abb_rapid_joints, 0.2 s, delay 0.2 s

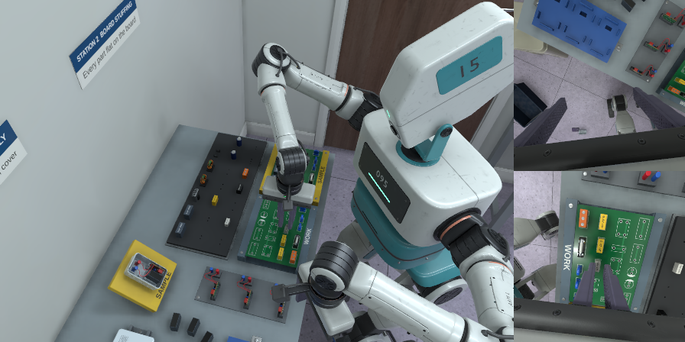R joints 121 29 -111 120 -69 74 27, 351 -92 47, 0 0 -100, 82 -57 0, 16. L joints 127 48 -102 97 -64 102 -131, 436 251 190, 0 0 -100, 0 -100 0, 128. Torso joints 256. Base. Camera 659 508 1040, -23 -62 -75, -94 34 0
T_ROB_R: MoveAbsJ [120.7,29.3,-110.7,119.8,-68.5,73.7,27.5], vmax, fine, tool0;
T_ROB_R: g_MoveTo 15.9;
T_ROB_L: MoveAbsJ [126.7,47.9,-102.3,96.5,-64.0,102.4,-131.1], vmax, fine, tool0;
T_ROB_L: g_MoveTo 128.0;
Set_torso [256.1];
Set_base [0.0,0.0,0.0];

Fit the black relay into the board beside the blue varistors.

T_ROB_R: MoveAbsJ [121.9,41.8,-112.4,118.9,-69.4,79.1,15.4], vmax, fine, tool0;
T_ROB_R: g_MoveTo 36.9;
T_ROB_L: MoveAbsJ [126.6,48.0,-102.3,96.7,-64.1,102.3,-131.1], vmax, fine, tool0;
Set_base [-0.1,0.0,0.0];
